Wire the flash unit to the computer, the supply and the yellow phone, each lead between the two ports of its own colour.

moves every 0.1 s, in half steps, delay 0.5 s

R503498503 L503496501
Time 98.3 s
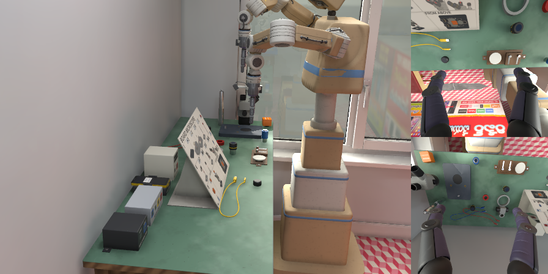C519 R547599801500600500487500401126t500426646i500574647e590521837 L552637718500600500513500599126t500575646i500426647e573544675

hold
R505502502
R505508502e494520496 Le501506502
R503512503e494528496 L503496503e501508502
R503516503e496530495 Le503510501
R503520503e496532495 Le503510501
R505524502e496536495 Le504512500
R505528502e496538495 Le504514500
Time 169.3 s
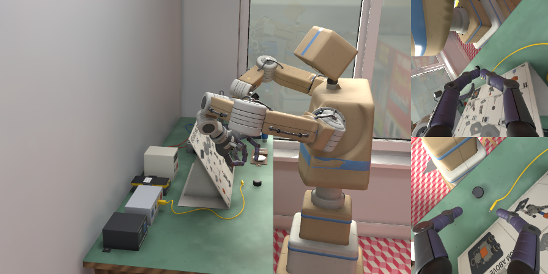C519 R547676679526591469419503442062t500461639i500539640e567589738 L535650623555573541444568453000t500508646i500495646e532587547

R503500501
hold
hold
hold
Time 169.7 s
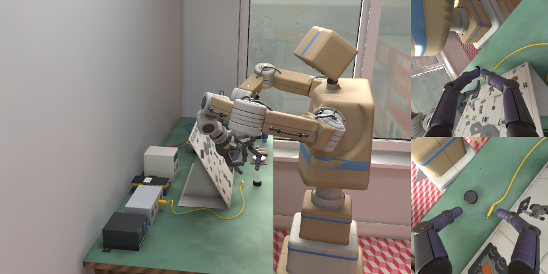C519 R547683676522590463413501450062t500461639i500539640e566597741 L535650623555573541444568453000t500508645i500495646e532587547

R501504502
R499514503
R499526503
R499534503
R502536504499500503500e494520496
R502532504e494516496
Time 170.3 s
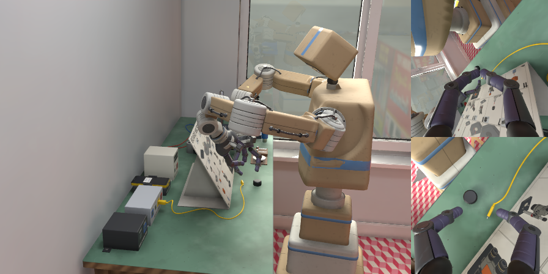C519 R547684676521591463413500450062t500461639i500539640e566598741 L535650623555573541444568453000t500508645i500495646e532587547

R503522501
R502514499
R503506501
Rt500500501
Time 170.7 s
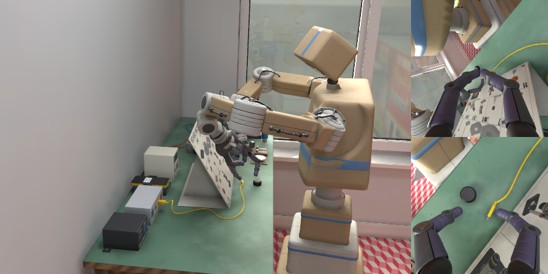C519 R546690676522590463413500450062t500461639i500539640e565602740 L535650623555573541444568453000t500508645i500495646e532587547

hold
Ri500500501
R503504501t500502499i500497497
R503502501t500504500i500493499
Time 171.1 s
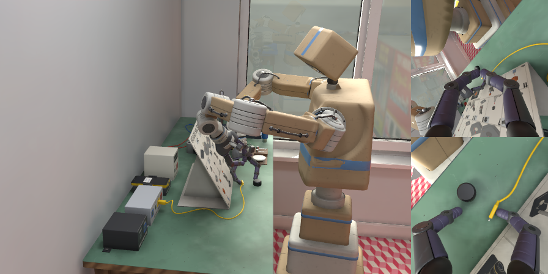C519 R546694676521591463413500450062t500460639i500539639e565604739 L535650623555573541444568453000t500508645i500495646e532588547

R500500500t500514498i500480496
Rt500524492i500468488
R499500498t500526490i500466485
R501500497t500519489i500475481
Rt500488499i500518501
R502500499t500485500
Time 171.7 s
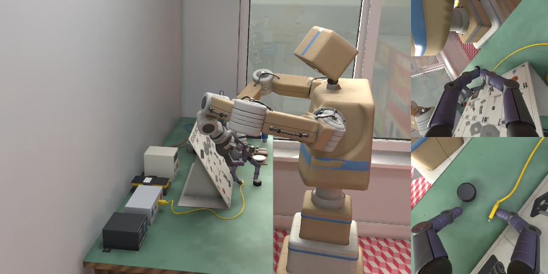C519 R546694677521591463413500450059t500461638i500537638e565604739 L535650623555573541444568453000t500508645i500495646e532588547

Rt500497502i500512508
R502500499t500497501i500509502
Rt500495501i500500501
R500500500t500498500i500502500
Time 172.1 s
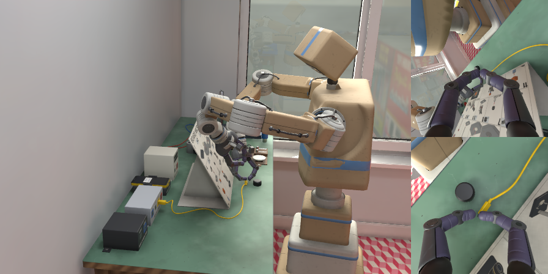C519 R545695676521591463413500450000t500488629i500503624e565604739 L535650623555573541444568453000t500508645i500495646e532588547

R500500500t500509499i500495500
Rt500508500
Rt500506500i500495500
Rt500502500i500495500
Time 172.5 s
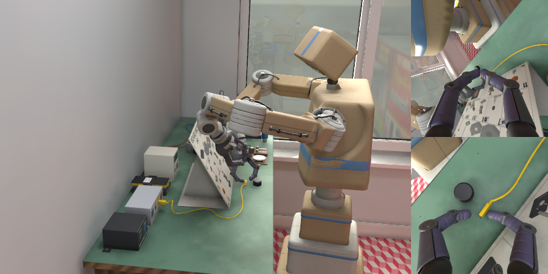C519 R545695676521591463413499450025t500479630i500521631e565605738 L535650623555573541444568453000t500508645i500495646e532588547

Ri500495500
Rt500502500i500495500
Rt500503500i500495500
Rt500504500i500495500
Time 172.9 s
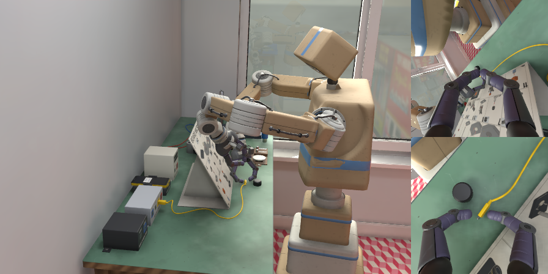C519 R545696675521591463413499450022t500481630i500520631e564605738 L535650623555573541444568453000t500508645i500495646e532588547

Rt500504500i500495500
Rt500504500i500499500
Rt500502498i500495497
Rt500503498i500494497
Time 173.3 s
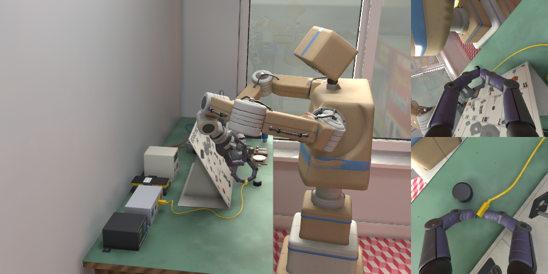C519 R545696675521591463413499450015t500483630i500515631e564605738 L535650623555573541444568453000t500508645i500495646e532588547

hold
hold
R502494499t500503498i500498500 L503494501500498500500
R502488499 L505492502500494500500t500499499
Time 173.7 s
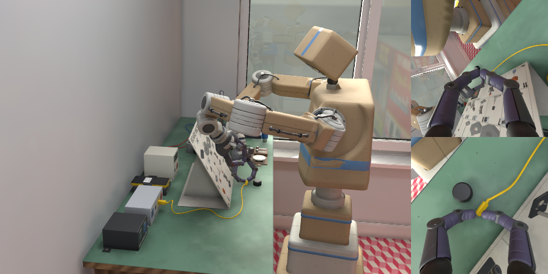C519 R545695676521591463413499450008t500486631i500511631e564605738 L535650623555573541444568453000t500508645i500495646e532588547

R504478498t500504498i500498501 L506488504500490500500t500500499i500501499
R504470498i500497499 L506484504500488500500t500504500i500495500
R504466494497496503500t500504498i500495498 L506482504500486500500t500506501i500491501
R503466488495490509500t500504498i500493497 L507478506501482497500t500508501i500489501
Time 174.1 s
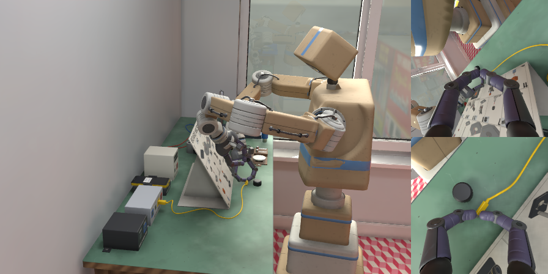C519 R545695676521591463413499450004t500487630i500507628e564605738 L535650623555573541444568453000t500508645i500495646e532588547

R500460476490482513500t500505498 L508474508501478497500
R501454467486478517500i500492495 L510472509501474497500t500506500i500493500
R500450456481472521500t500506497i500490495 L511472510502474499500
R500446450478468525500t500507496i500489493 L512472512502474499500t500505500i500494500
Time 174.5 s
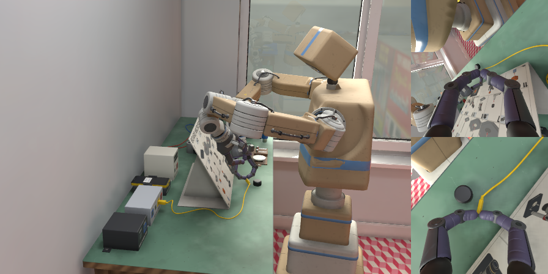C519 R545692675520591463413499450002t500489629i500508630e565603738 L535648623552573544447568449000t500510645i500494646e533588544

R497438444474464526500i500488493e503476497 L513476514501474497500
R498430440470462526500t500508496i500487492e504474498 L514480516501474497500t500504500i500495500
R498426440467460525500e502486499 L514486518501476497500t500502500i500498500
R500424445466460522500t500509495i500485490e501496497 L513490519500480500500t500502500i500497500
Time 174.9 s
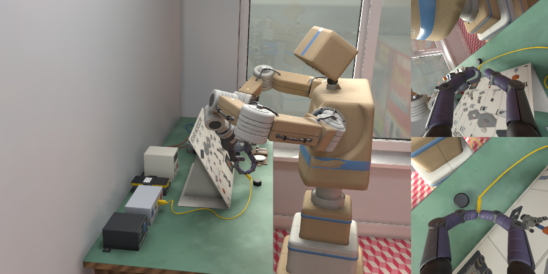C519 R545684670517590459420488441001t500490629i500507631e566599739 L536644624545572552457569442017t500518646i500484647e536590538

R500430454467464519500e500500500 L511494519500484500500
R500444461470468515500t500510493i500483488e498502495 L510496518502486499500t500502500
R502456469472474510500 L512500517502490499500t500501500
R503470477477480508500t500511493i500482487 L511506515
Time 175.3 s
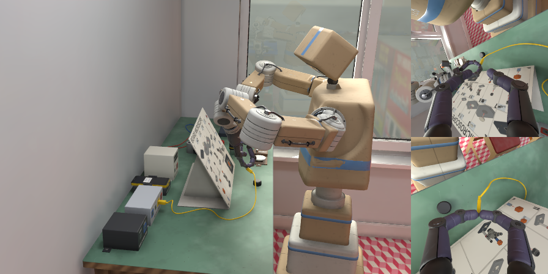C519 R544671658512584447441463428001t500490630i500507631e566594739 L538639627536571560470570435027t500523646i500478647e540591533

R503480486485486505500i500481486 L508508514500498500500
R503488492490490502500 L507506512
Rt500512492i500479485 L506504508
R504498500498498501500 L505504507
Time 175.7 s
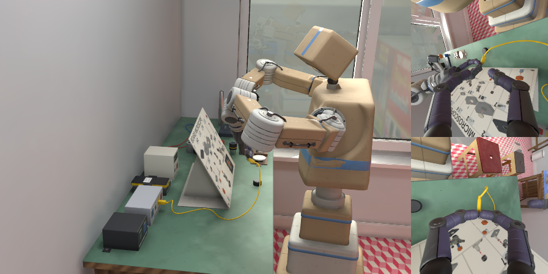C519 R543657647517572433469440427001t500490630i500507631e566592739 L540638631528571565479570432032t500525646i500476647e540592532

Rt500513491i500478483
hold
Rt500514490i500477481
hold
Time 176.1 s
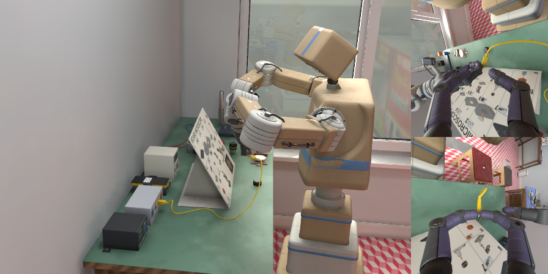C519 R543652643523565427479430432001t500490630i500507631e566594738 L541640634526571566481571432033t500525646i500475647e539592533

Rt500515490i500476480
Rt500515489i500475479 L505500502499502503500
L505504502501506506500
Rt500516488i500474477 L508510503503512512500
L511516504505516515500t500499500i500501500
Rt500517488i500473476 L512520503504518518500
L513524505505520517500i500502500
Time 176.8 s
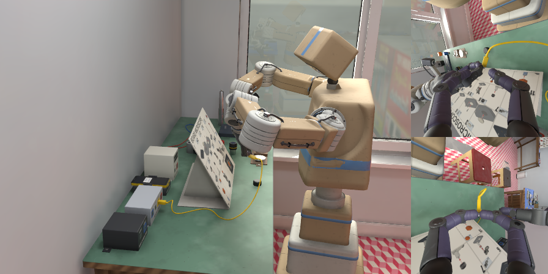C519 R544653643524564427480430432001t500490630i500507632e566595738 L541641634526571566480571432033t500525646i500475647e539593534

Rt500518487i500472474 L514526511506516515500t500499500
L514526516505512511500
Rt500519486i500471472 L513522519t500495499i500507498
L511520521t500499500i500501500
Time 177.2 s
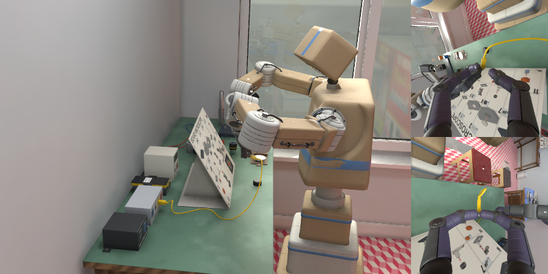C519 R544653643523564427480430432001t500490630i500507632e566595738 L542643635526571565470570435033t500525646i500475647e538593534

Ri500470471 L510516518t500499500e488500518
L507508510t500496501i500504501
Rt500520485i500469469 L504502505t500496500
Lt500495500
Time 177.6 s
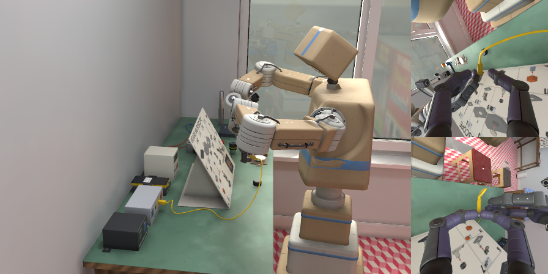C519 R544653643523564427480430432001t500490630i500507632e566595738 L545649637526572565456568442030t500524646i500477647e536596536

Rt500520484i500468468 Lt500494500i500506500
Li500506500
Lt500495500i500506500
Lt500495500i500506500
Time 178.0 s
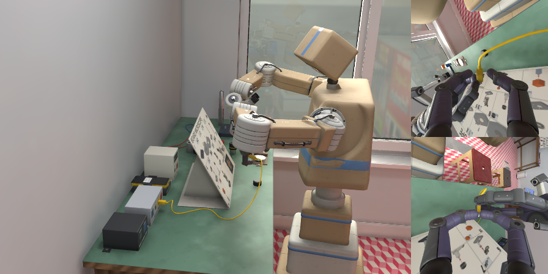C519 R544653643524564427480430432001t500490630i500507632e566595738 L546653640526572565455568443026t500522646i500479647e534596539

Lt500493497i500511495
Lt500479489i500531482
Lt500468479i500545465
Lt500466476i500548460
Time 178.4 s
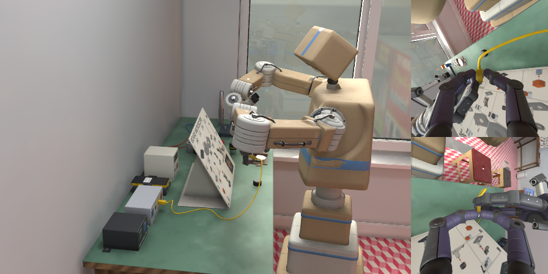C519 R544653643523564427480430432001t500490630i500507632e566595738 L546653640526572565455568443013t500515646i500485647e534596539

Lt500466476
Lt500467477
Lt500467478i500548460
Lt500468479
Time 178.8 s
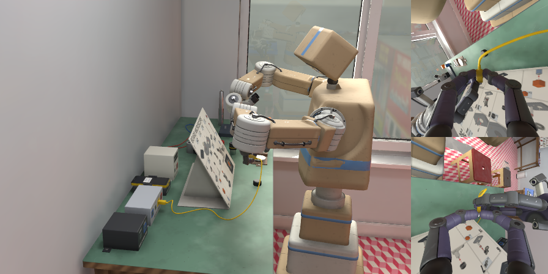C519 R544653643523564427480430432001t500490630i500507632e566595738 L546653640526572565455568442006t500512646i500489647e534596539

hold
hold
L503494501
L502494499
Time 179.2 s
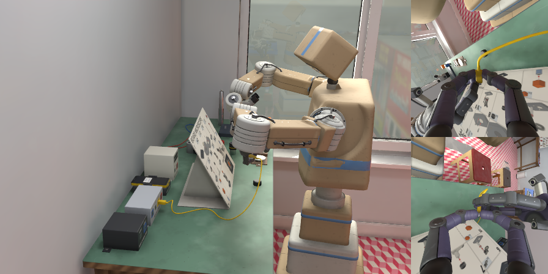C519 R544652643523564427480430432001t500490630i500507632e566595738 L546653640526572565455568442004t500510645i500489647e534596540

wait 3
Rt500511493i500480486
Rt500501500i500499500
Rt500498500i500502500
Rt500495500i500504500
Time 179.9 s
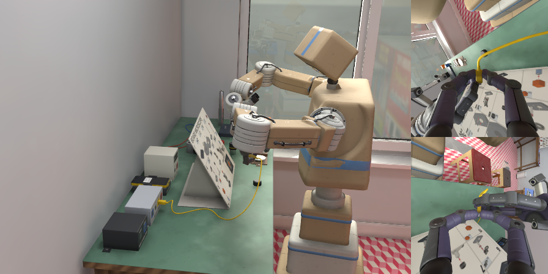C519 R544652643523564427480430432001t500490630i500507632e566594738 L546653640526572565455568442004t500510645i500489647e534596539

Rt500489500i500511499
Rt500493499i500512499 Lt500475484i500537471
Ri500512499 Lt500502503i500499503
Lt500507503
Ri500501500 Li500501502
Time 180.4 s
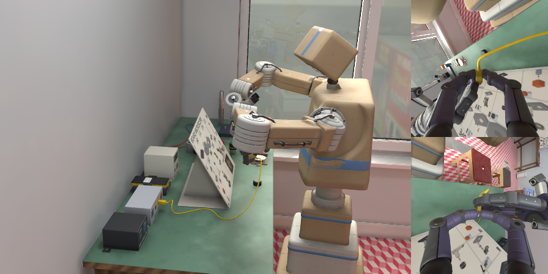C519 R543652643523564427480430432001t500490631i500507632e566594738 L546653640526572565455568442004t500510645i500489647e534596539

Ri500497500 Li500504500
Li500505500
Lt500490496i500514493
Lt500476488i500531478
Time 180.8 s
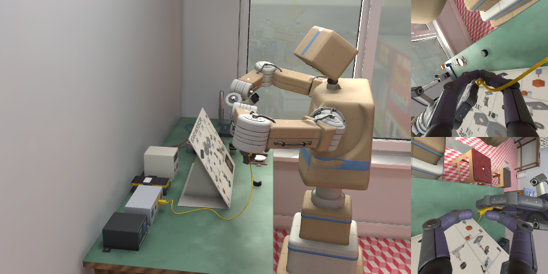C519 R544653643524564427480430432021t500481630i500519630e566595738 L546653640526572565455568443000t500506643i500496644e534596539

Lt500465477i500543460
Lt500466476i500543459
Lt500467477i500542460
Lt500472481i500537467
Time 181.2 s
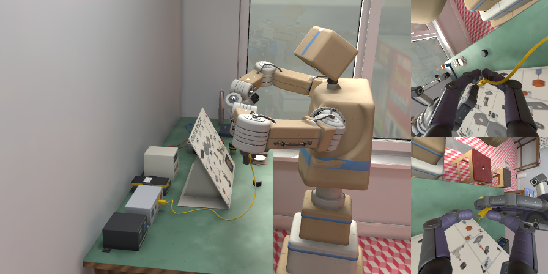C519 R544653643524564427480430432021t500481630i500519630e566595738 L546653640526572565455568442000t500513646i500497647e534596539

Lt500479486i500530475
Rt500499500i500501500 Lt500485490i500523483
R503502501 L503502501t500492495i500514491
R504510500 L503508501t500498498i500505497
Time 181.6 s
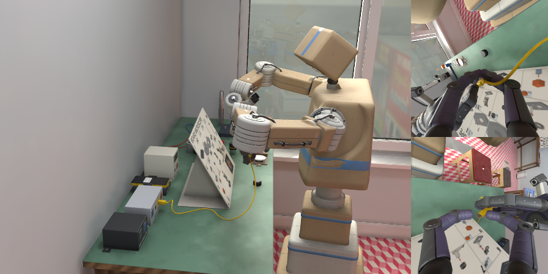C519 R544653643524564427480430432020t500481630i500518630e566595738 L546653640526572565455568442000t500509645i500499645e534596539

R504520498 L504518498t500503501i500497501
R504530498 L503528497t500501501i500499501
R503540497 L505540496t500487494i500518489
R505548496 L505550496t500473484i500535472
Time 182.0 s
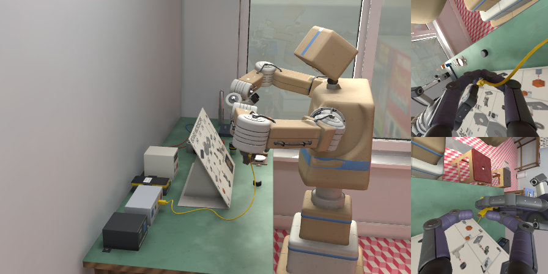C519 R544653643524564427480430432020t500481630i500518630e566595738 L546653640526572565455568442000t500509644i500499645e534596539

R504554494 L505554496t500501502i500499502
R504556494 L504556494
R505556496 L504556494t500502502i500495503
R505556496 L504556494t500498500
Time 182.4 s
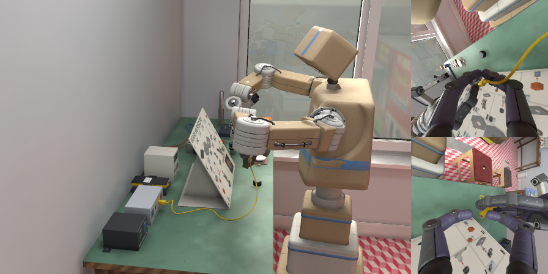C519 R544656643524564427480430432022t500480630i500519630e565597737 L546656639526572565455568443000t500512644i500497645e534599539

R505556496 L504556494t500497500i500498500e499530503
R505554496 L504554494t500497500e498524505
R505546496 L503548497t500497500i500505500
R503540497 L503538497t500503500i500494500
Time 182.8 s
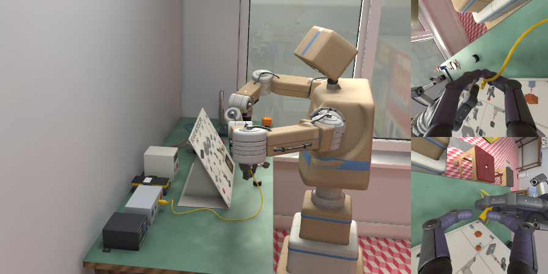C519 R544669641524564427480430432022t500480630i500519630e564604735 L547669638526572565455568443000t500511646i500497646e533606539

R502526499 L503526497t500503500
R503514503 L504516498t500503500
R504498509 L503506501t500503500i500495500
R505488515 L503500501t500504500i500494500
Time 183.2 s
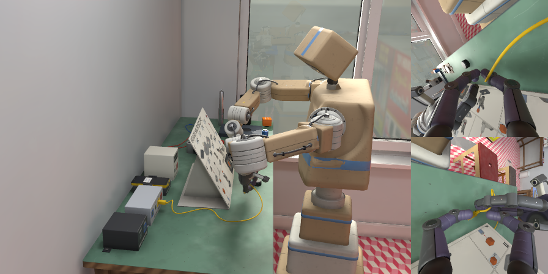C519 R544679640524564427480430432022t500480630i500519630e563612732 L547680637526572565455568443000t500510646i500494647e533612539

R505478522e504480518 Lt500504500
R507472525e506476524 Lt500504500i500495500
R508470527502502499500e503476523 L502496499t500503500
R506468528504504498500 L501494497t500504500i500496500
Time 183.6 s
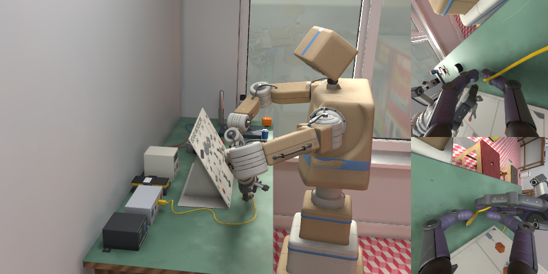C519 R545687639524564427480430432022t500480630i500519630e563616731 L547688636526572565455568443005t500512646i500490647e533616540

R506472524507510497500 L497494493
R506474519513516494500 L493494488
R506478513520524491500 L490492482
R506480508524530490500 L488488477t500501500i500499500
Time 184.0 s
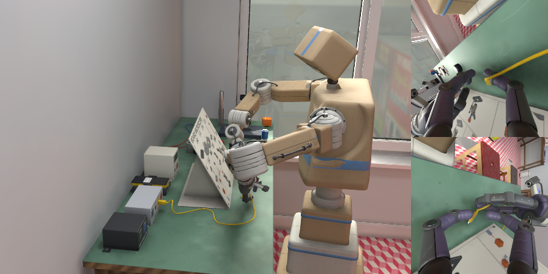C519 R545684643523564427480430432022t500480630i500519630e564613735 L547688636526572565455568443015t500516646i500484647e533616540

R505482507529536485500 L485480471
R504482505530538483500t500499500i500501500 L486472467t500502500i500498500
R503484503529538481500 L487460464t500501500
R503486503525538478500 L487450466t500502500i500498500
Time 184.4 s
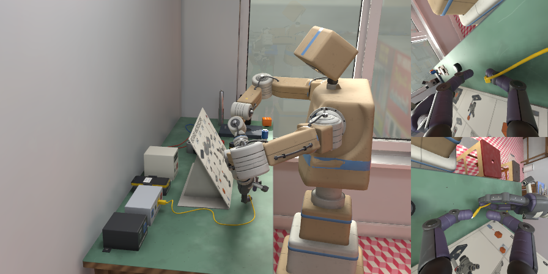C519 R546679648519568429473434430022t500480630i500519630e565608740 L546688634526572565455568442023t500520646i500481647e534615538

R503484503524540474500e494468466 L488440464
R503484503524540474500t500499500i500501500e494470461 L489434461t500502500i500498500
R503486503521538473500 L491432460
R501486502517536475500 L491436465t500502500i500498500
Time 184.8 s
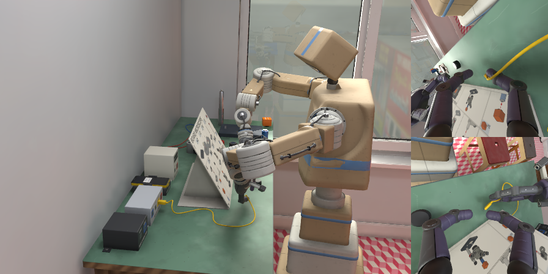C519 R546675650511579440449452428022t500480630i500519630e565601739 L543684628526572565455568442025t500521646i500480647e538612533

R502488504514532477500 L493444470
R503490503511526480500 L494454476i500498500
R503494503507516486500 L497468484
R501494502505510491500 L499478492
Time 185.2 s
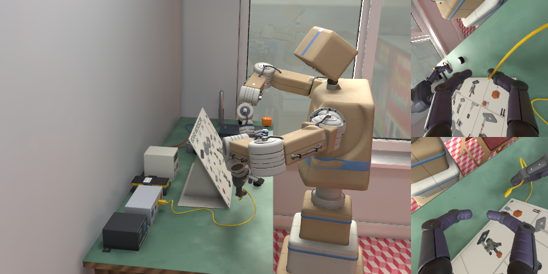C519 R546673651510586451427473438024t500480630i500520630e564595732 L540674621526572565455568442028t500523646i500478647e544607525

L501490497
R503498501500502500500
hold
hold
